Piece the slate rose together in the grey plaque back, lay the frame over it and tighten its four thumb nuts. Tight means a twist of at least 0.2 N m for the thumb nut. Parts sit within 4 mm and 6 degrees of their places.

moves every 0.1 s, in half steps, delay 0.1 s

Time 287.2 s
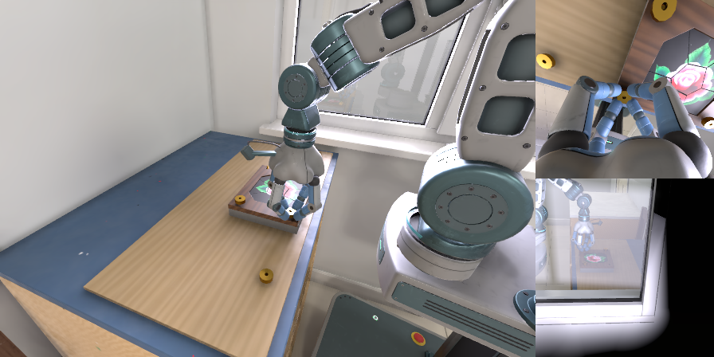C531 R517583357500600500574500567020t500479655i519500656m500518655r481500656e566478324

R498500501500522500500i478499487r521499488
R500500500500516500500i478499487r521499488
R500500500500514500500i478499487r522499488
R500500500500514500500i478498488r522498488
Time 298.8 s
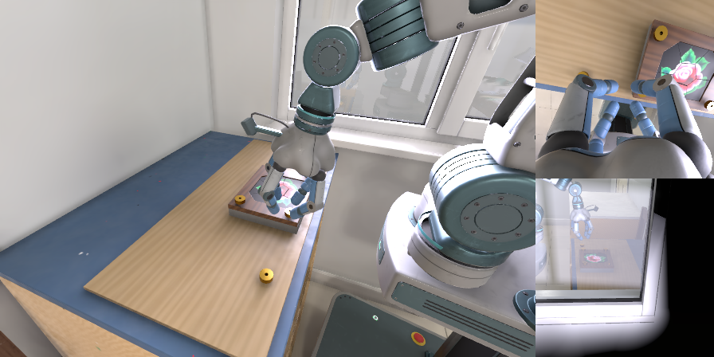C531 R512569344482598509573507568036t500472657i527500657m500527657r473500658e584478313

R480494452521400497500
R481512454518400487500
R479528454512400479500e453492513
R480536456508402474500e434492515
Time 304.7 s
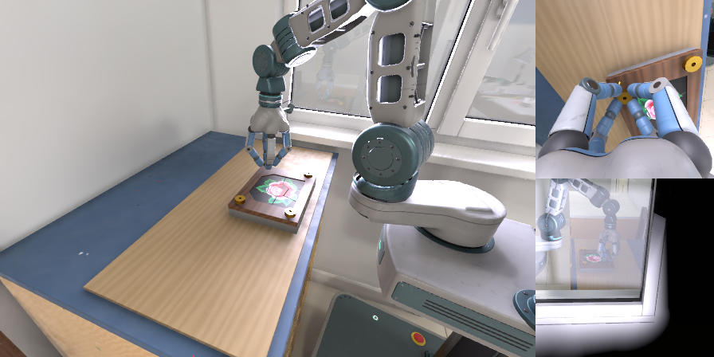C531 R504579410500600500518499402020t500481656i519500656m500520657r480500657e549480366

R499502512501490502500m501489495
Rm501489495
Rt500506498m501489495
R502500499m502489495
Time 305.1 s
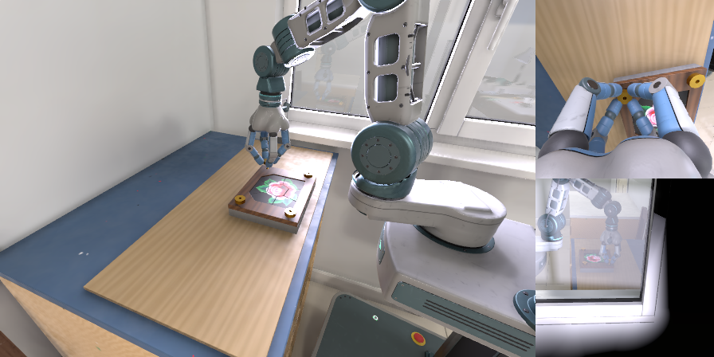C531 R504580412500600500523500403020t500481656i519500656m500520657r480500657e548480367

Rm502489495
R502502499m502489495
R500506500m502489494
R500508500m502489495
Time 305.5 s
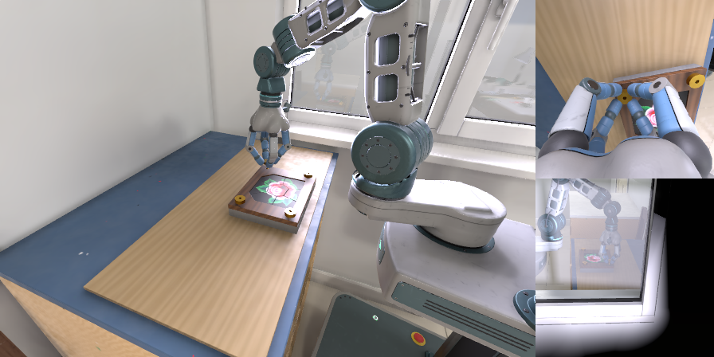C531 R504580412500600500522500403020t500481657i519500656m500520657r480500657e548480367

R500508500m502489495
R500506500m502489495
R500508500m502489495
R500508500m502489495
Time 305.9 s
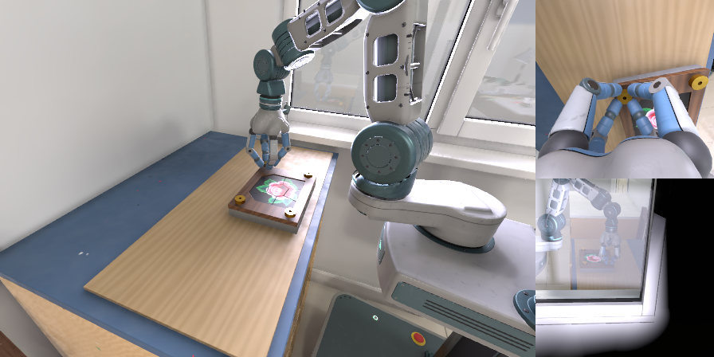C531 R504582412500600500522500402020t500481657i519500656m500520656r480500657e548480368

R500506500m502489495
Rm502489495
Rm502489495
R500500500m502489495
Rm502489495
Rm502489495
Rm502489495
Rm502489495
Rm502489495
R500500500500502500500m502489495
R500500500500538500500m502489495
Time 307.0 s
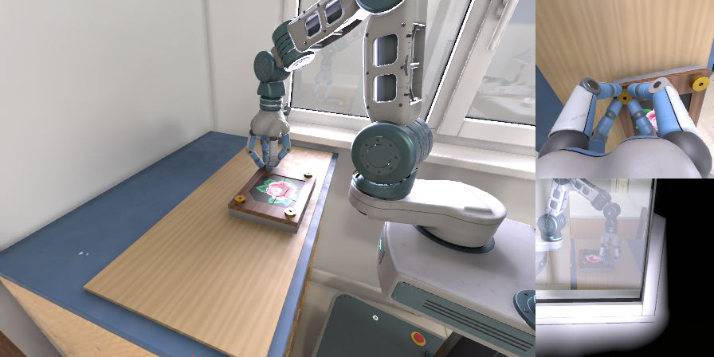C531 R504582412500600500522500402020t500481657i519500656m500520656r480500657e548480368

R500502500500582500500m502489495
R500502500499608498500m502489495
R500502500499614498500m502489495
R500502500500616500500m503489495r508500496
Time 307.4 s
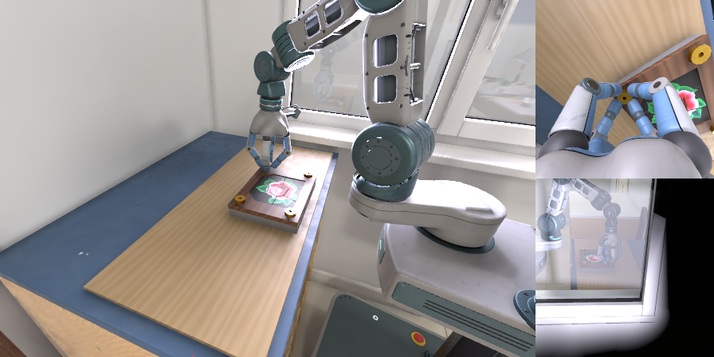C531 R504582412500600500464500407020t500481657i519500656m500520656r480500657e547480366

R500502500502616499500m503489495
R500502500500616500500m503489495
R500502500500616500500m503489495
R500502500500614500500m503489495
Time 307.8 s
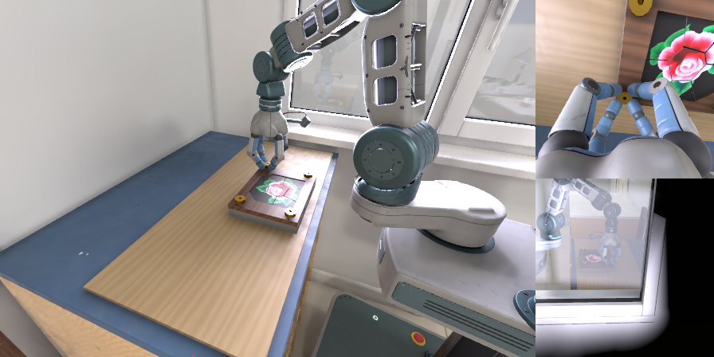C531 R504582411500600500406500466020t500481657i519500656m500520656r480500657e546481365

R500502500500614500500m503489495
R500502500500616500500m503489495
R500502500500616500500m503489495
R500502500500614500500m503489495
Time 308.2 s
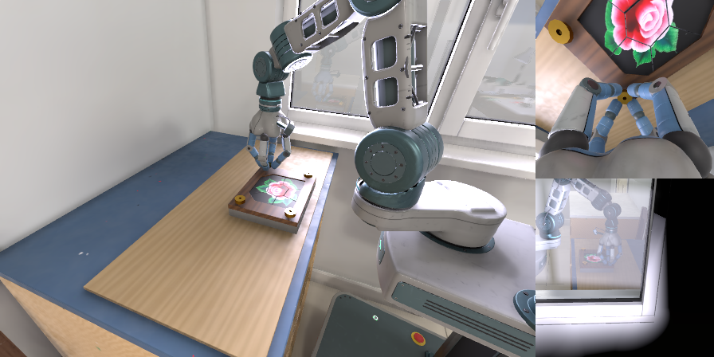C531 R504582411501600500412501548020t500481657i519500656m500520656r480500657e545482364

R500502500501614502500t501507497i490500496m503489495e495506489
R499502498501616502500m503489495
R499502498500616500500m503489495
R500502500500614500500m503488494
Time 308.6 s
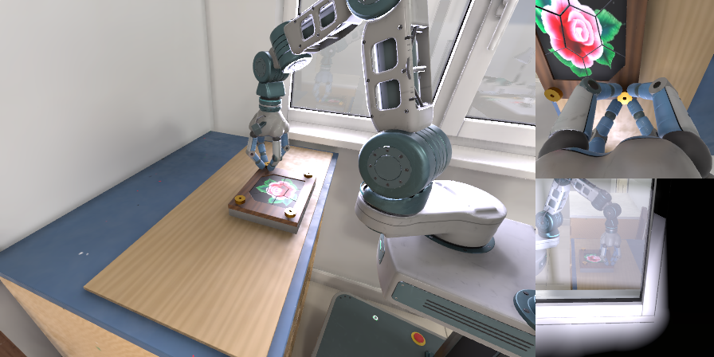C531 R504582411500600501467500594020t500481657i519500656m500520657r480500657e544482362

R500502500500614500500i490500495m503488494
R500502500501616502500m503488494
R500502500501616502500m503488494
R500502500500614500500m503489495
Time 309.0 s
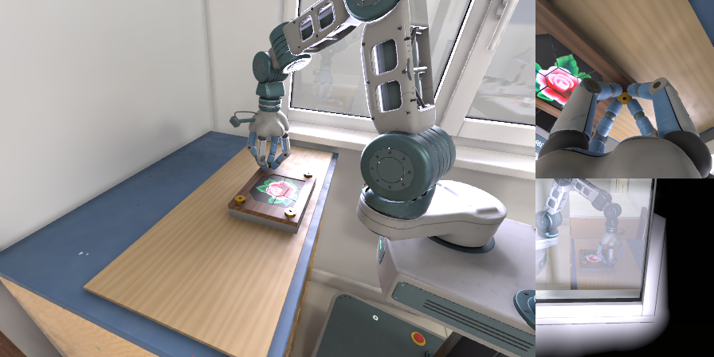C531 R504582411500600500558500582020t500481657i519500656m500520656r480500657e544483362

R500502500500614500500m503489495
R500502500500614500500m503489495r508500497
R500502500500616500500m503488495
R500502500500616500500m503488494
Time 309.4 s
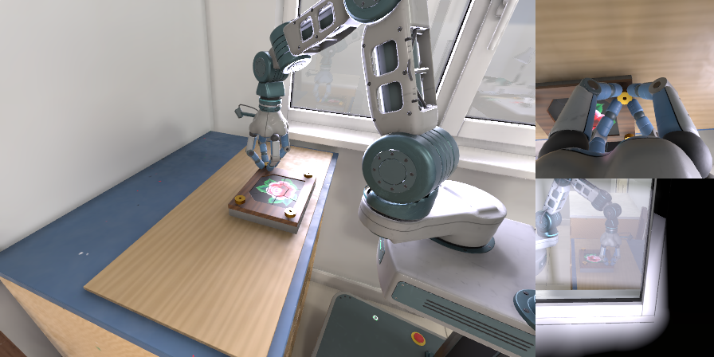C531 R504582412500600500599500512020t500481657i519500656m500520657r480500657e543484362

R500502500502612499500m503488494
R500502500502576499500m503488494
R500502500500532500500m503488495
Rm503488495
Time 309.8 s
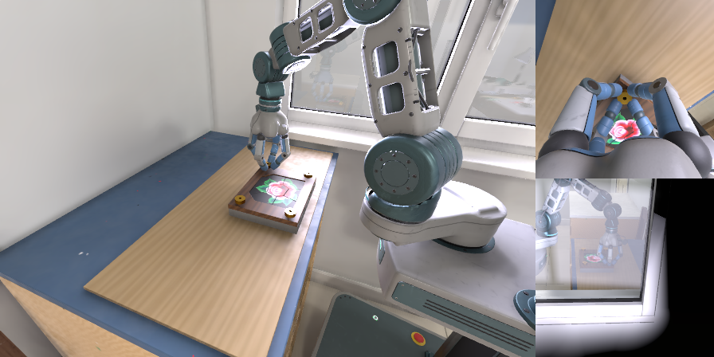C531 R504582412501600500586500449020t500481657i519500656m500520656r480500657e543484361

R498502501500500500500m503488494
Rm503488494
R500500500500500500500m503488494
Rm503488494
Rm503488494
Rm503488494
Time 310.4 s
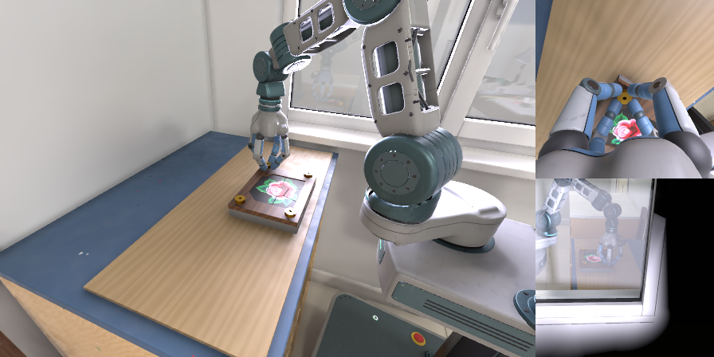C531 R504582412500600500585500447020t500481657i519500656m500520657r480500657e543484361

Rt501506497m503489495r507500497
R500500500500498500500t500503499i495500498m501495498r503500499
R500500500500496500500t500499500i501500500m500501500r499500500
R500500500500466500500t500498500i502500500m500502500r498500500
R500500500500422500500t500496500i503500500m500503500r496500500
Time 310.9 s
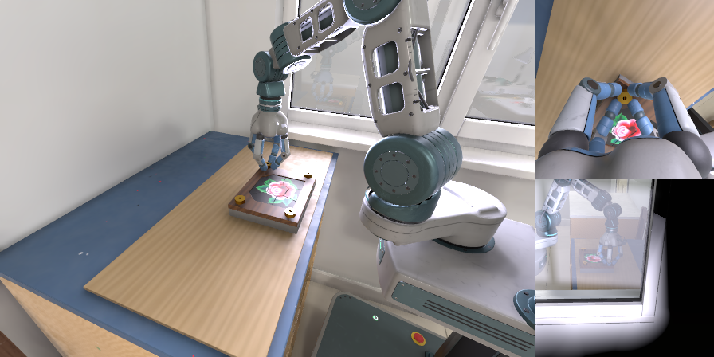C531 R504582412500600500590500456023t500479657i521500657m500521657r478500657e543484361

R500500500500392500500
R500500500500382500500r498500500
R500500500500380500500t500499500i502500500m500501500
R498500501500382500500t500499500m500502500r499500500
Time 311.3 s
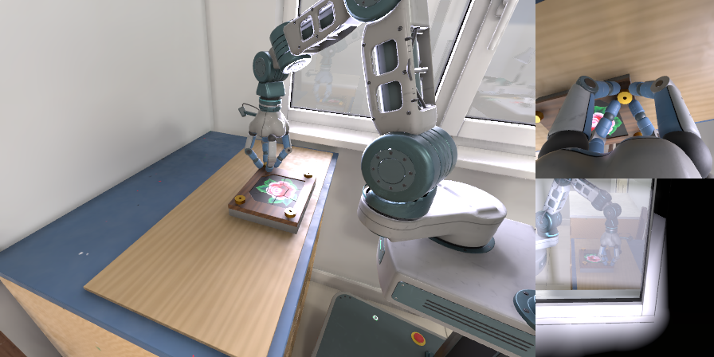C531 R504582411501600500593499536028t500476657i523500657m500523657r476500657e544483362

R500500500500382500500t500499500
R500500500499382498500i501500500
R500500500499382498500
R500500500498382501500t500499500
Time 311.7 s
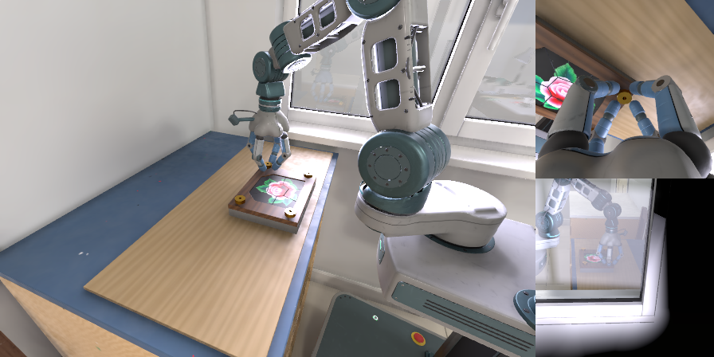C531 R504582411501600501533499595031t500475657i525500657m500525657r475500657e544482363

R500500500498380501500i501500500e501500502
R501500502500380500500
R500500500499382498500
R500500500499382498500
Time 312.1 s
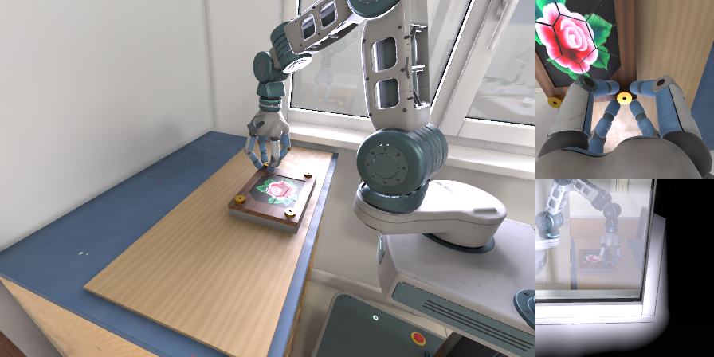C531 R504582411500600500458500591032t500474657i525500657m500525657r475500657e544482363

R500500500500382500500
R500498500500382500500
R500500500500382500500
R500500500499382498500
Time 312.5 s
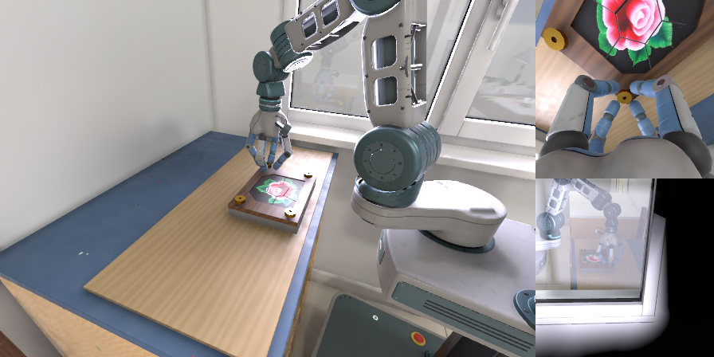C531 R504582412500600500401500516032t500474657i525500657m500525657r475500657e546481365

R500500500499382498500
R500500500500382500500
R500500500500382500500
R502500499500382500500e504498505
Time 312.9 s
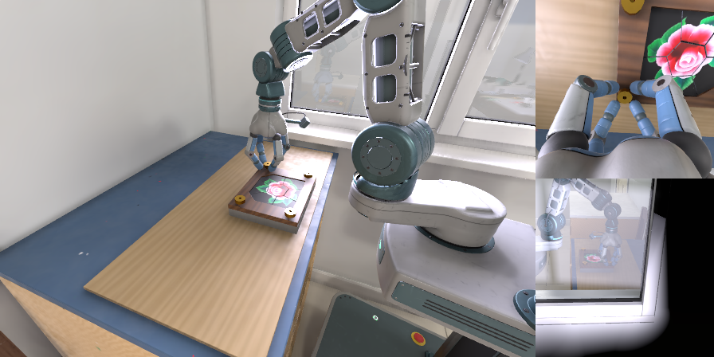C531 R504582411500600500424501435032t500474657i525500657m500525657r475500657e547480367

R500500500500382500500
R500500500499382498500
R500500500499382498500
R500500500500382500500
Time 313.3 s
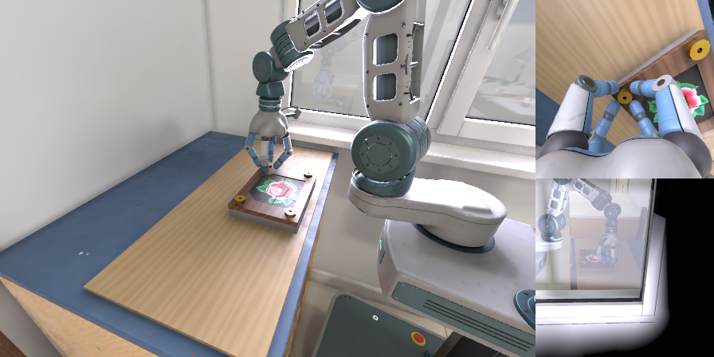C531 R504582412501600500500500400032t500474657i525500657m500525657r475500657e548479369

R500500500500410500500
R500500500500458500500
hold
hold
